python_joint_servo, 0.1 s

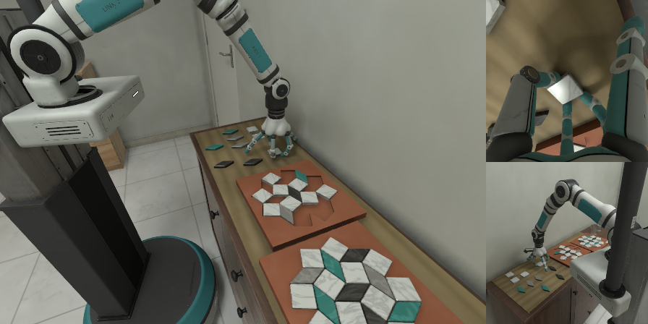R joints -17 60 87 0 34 90, 619 169 824, 0 0 -100, 28 -96 0, 47, tips 0 -32 146, 107 -34 135, 18 26 146, -18 26 146, -108 -35 133. Torso joints 779. Base. Camera 486 -600 1315, 0 82 -57, 100 -4 -6
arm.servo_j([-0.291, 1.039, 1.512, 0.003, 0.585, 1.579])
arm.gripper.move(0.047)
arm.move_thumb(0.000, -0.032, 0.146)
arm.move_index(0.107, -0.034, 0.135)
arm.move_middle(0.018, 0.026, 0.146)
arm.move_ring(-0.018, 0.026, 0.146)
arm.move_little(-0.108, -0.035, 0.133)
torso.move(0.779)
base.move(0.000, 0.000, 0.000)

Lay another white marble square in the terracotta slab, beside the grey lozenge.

arm.servo_j([-0.291, 1.028, 1.520, 0.003, 0.591, 1.578])
arm.gripper.move(0.033)
arm.move_thumb(0.000, -0.027, 0.144)
arm.move_index(0.104, -0.034, 0.137)
arm.move_middle(0.016, 0.022, 0.145)
arm.move_ring(-0.016, 0.022, 0.145)
arm.move_little(-0.102, -0.033, 0.138)
